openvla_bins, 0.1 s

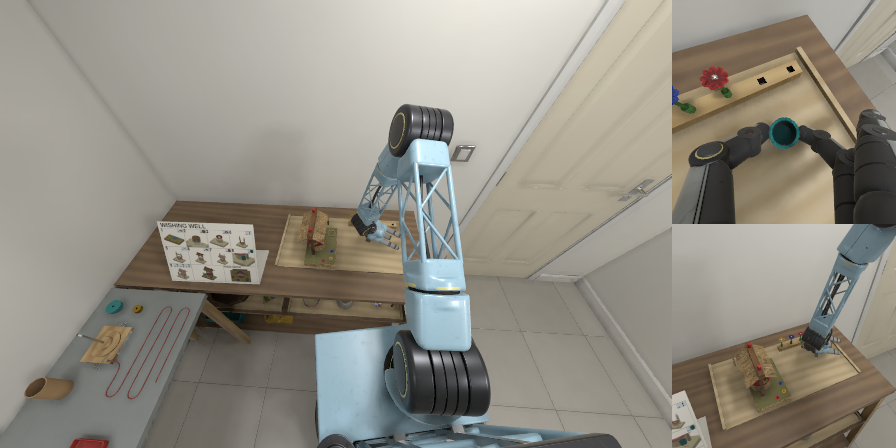R 234 53 1176, 43 20 88, 80 37 -48, 33, tips 0 -30 176, 30 105 172, 0 26 178, -30 103 173. Camera 998, 0 -64 -76

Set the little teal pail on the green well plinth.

120 126 127 128 119 117 30 128 128 128 128 128 128 128 128 128 128 127 128
